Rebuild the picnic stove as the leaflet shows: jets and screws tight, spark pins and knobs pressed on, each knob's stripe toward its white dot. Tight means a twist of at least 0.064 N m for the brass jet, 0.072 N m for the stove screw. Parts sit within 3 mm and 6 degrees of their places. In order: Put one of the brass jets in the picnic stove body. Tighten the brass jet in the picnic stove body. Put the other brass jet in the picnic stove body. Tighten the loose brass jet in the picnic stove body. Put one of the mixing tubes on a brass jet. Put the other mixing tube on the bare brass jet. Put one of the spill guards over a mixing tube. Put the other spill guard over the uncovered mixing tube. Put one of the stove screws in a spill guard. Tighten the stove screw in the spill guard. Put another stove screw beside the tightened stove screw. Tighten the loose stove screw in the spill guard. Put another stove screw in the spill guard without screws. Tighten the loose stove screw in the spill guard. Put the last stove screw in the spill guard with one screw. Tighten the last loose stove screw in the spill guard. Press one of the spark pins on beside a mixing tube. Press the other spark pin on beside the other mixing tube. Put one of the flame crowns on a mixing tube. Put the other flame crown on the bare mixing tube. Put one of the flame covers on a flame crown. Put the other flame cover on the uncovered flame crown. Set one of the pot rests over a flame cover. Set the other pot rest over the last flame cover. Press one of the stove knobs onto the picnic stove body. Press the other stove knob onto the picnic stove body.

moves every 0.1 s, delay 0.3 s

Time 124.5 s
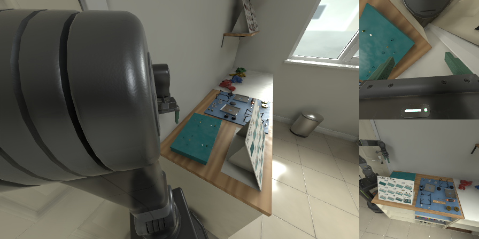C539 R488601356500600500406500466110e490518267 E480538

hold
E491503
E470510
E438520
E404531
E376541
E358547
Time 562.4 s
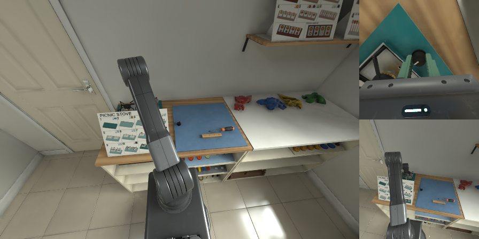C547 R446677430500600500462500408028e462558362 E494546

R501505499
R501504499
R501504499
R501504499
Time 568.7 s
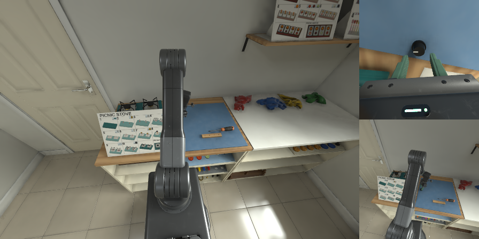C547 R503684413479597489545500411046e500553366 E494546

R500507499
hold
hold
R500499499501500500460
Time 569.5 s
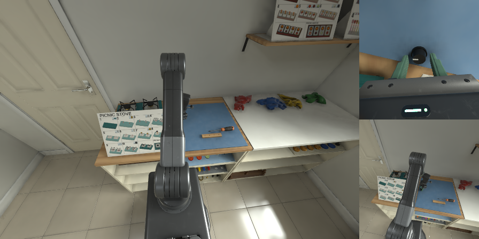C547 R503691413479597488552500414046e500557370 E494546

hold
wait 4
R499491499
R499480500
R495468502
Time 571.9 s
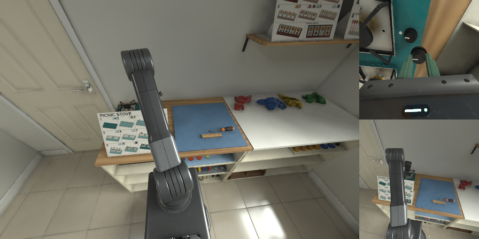C547 R440666423479597489544500410027e469551358 E494546

R448499494501502501500
R448499494501502500500
R449501494500502500500
R453509494500502501500
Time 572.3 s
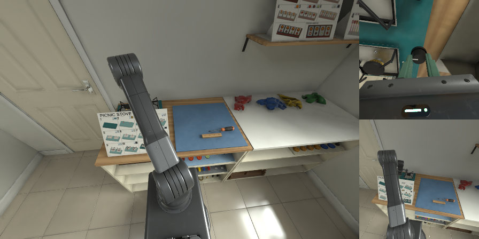C547 R417666420479597490542499409027e457554355 E494546

R462516495
R477518497
R491516499
R500510499500501500500
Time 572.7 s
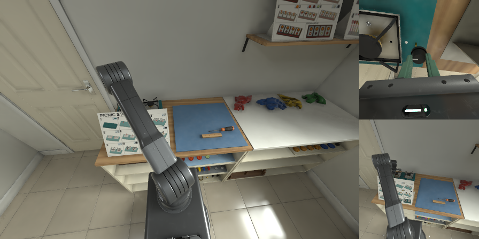C547 R396669418479597491539500408027e446560354 E494546

hold
hold
hold
hold
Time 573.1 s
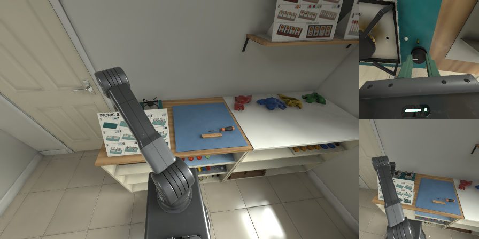C547 R392675418478597491538500408027e442566354 E494546

hold
hold
R502498499
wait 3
R502500500
R504500501
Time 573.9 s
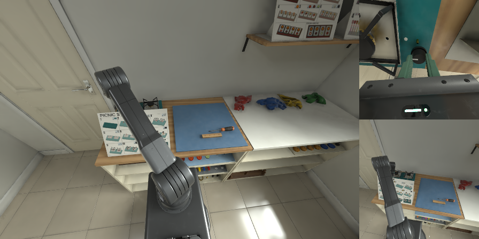C547 R392675418479597491538500408027e442566354 E494546

R505501501
R506501501
R506501501501500500500
R506501501
R505500501
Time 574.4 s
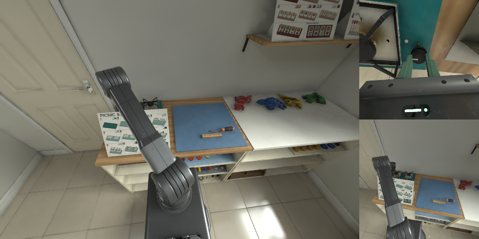C547 R393675418479597491538500408027e442566355 E494546

R505500502
R505501501
R504502501
R503503500
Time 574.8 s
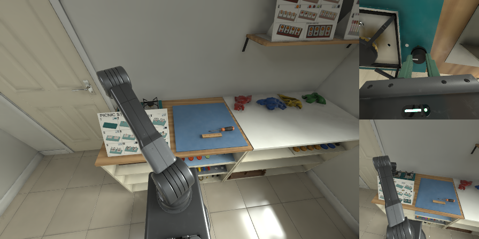C547 R395676419479597492538500408027e443566355 E494546

R502503500
R501504499
R501504499
R501504499
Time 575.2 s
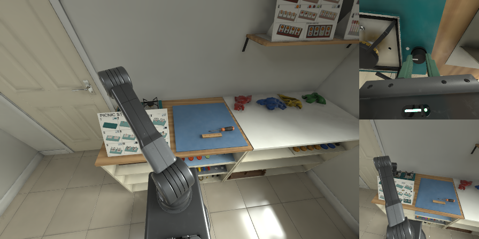C547 R397678420479597492538500408027e443566356 E494546

R501504499
R501504499
R501504499
R501503499
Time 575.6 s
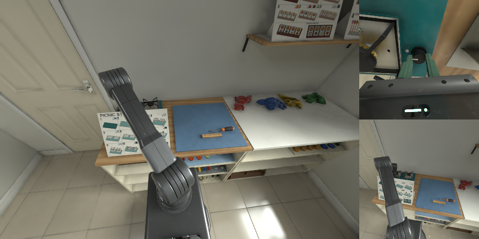C547 R397680420479597492538500408027e443568357 E494546

hold
hold
R501500499
R501498499
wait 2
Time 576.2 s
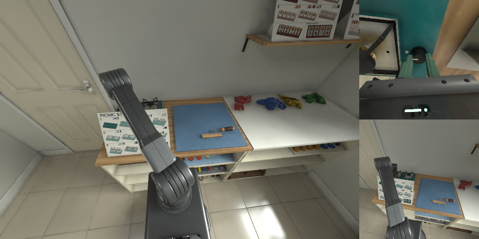C547 R396681420478597492538500408027e442568357 E494546

hold
hold
hold
R501497499
hold
hold
R501499499
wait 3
R501499499500500500514
R501499499500500500513
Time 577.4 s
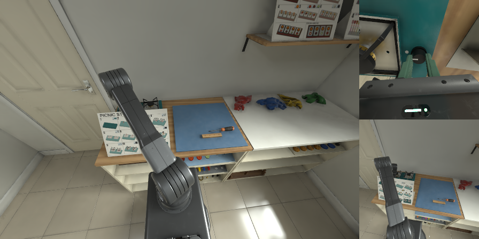C547 R396681420479597491539500408027e443568357 E494546

hold
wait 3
R501496499
R501488499
R501478499
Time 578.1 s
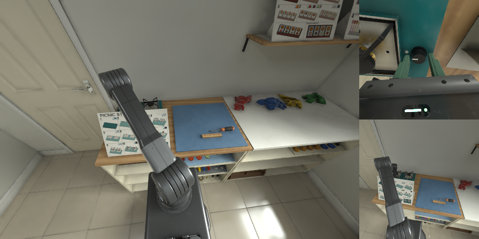C547 R396681420479597491539500408040e443568357 E494546

R502469500
R506462503501500500520
R515457511501500498500
R524457518502500496500
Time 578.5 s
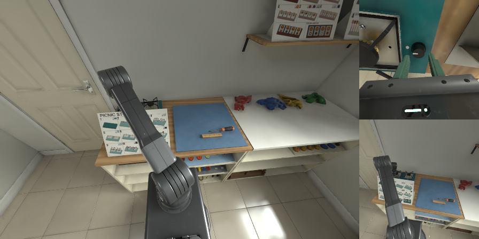C547 R397675420479597491538500408040e444566356 E494546

R532463525502500495500
R536467528502500495500
R538469529502500494500
R537468529502500494500
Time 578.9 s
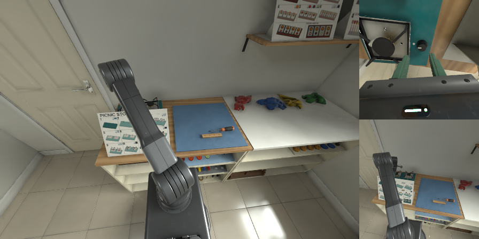C547 R403657426482598494539501408054e449558354 E494546

R537468529503500494500
R537470529503500494500
R536473528502500494500
R531481524502500494500
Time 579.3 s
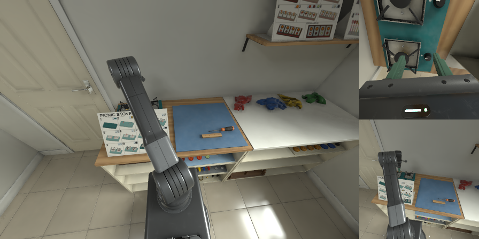C547 R419644438490599497538500408060e455557357 E494546

R522495516
R511503508501500498500
R505504503
R502501500
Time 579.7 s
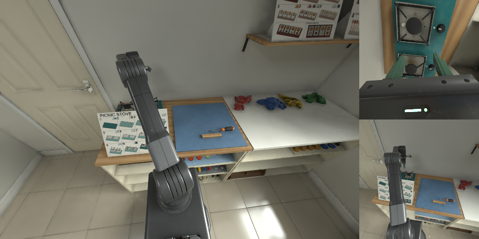C547 R432635450499600500539500408060e460560362 E494546

hold
hold
hold
hold
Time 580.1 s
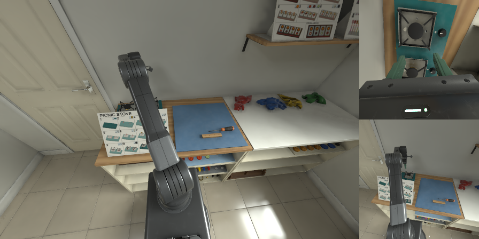C547 R434636451500600500539500408060e460561363 E494546

hold
hold
hold
hold
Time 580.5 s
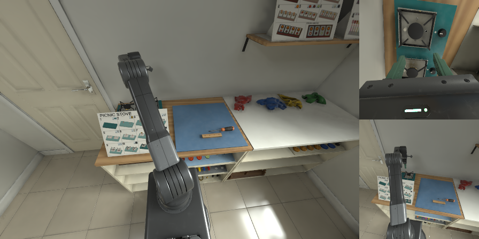C547 R434636451500600500539500408060e460561363 E494546

hold
hold
hold
hold
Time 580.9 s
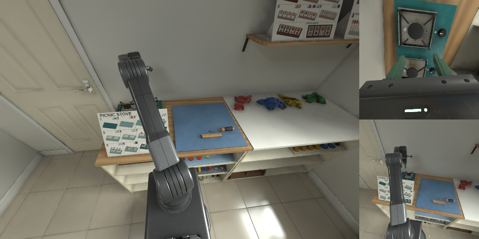C547 R434636451500600500539500408060e460561363 E494546

done
